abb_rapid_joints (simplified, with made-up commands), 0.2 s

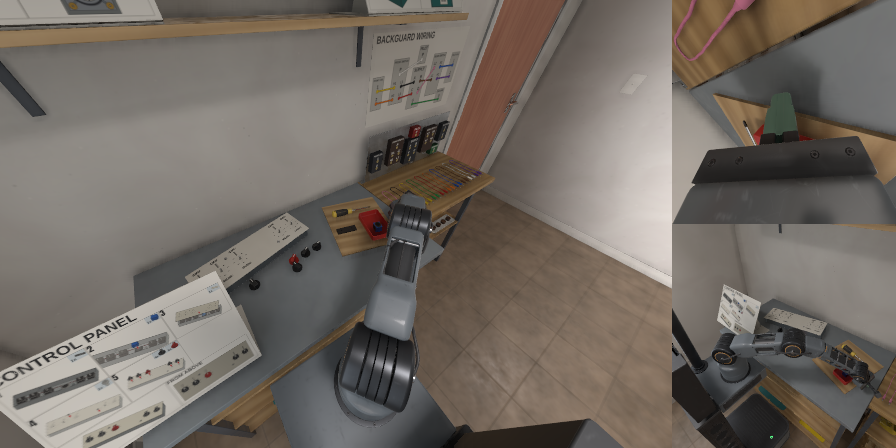R joints 53 71 52 25 33 32, 505 -529 30, 44 -21 -87, -86 19 -48, 0. Torso joints 580. Base. Camera 9 121 750, 59 -38 -71, -54 -84 0
MoveAbsJ [53.4,71.4,52.1,24.8,32.7,32.4], v10, fine, tool0;
g_MoveTo 0.0;
Set_torso [579.9];
Set_base [0.0,0.0,0.0];

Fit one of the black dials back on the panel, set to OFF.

MoveAbsJ [53.5,67.4,53.8,23.5,34.8,33.9], v200, fine, tool0;
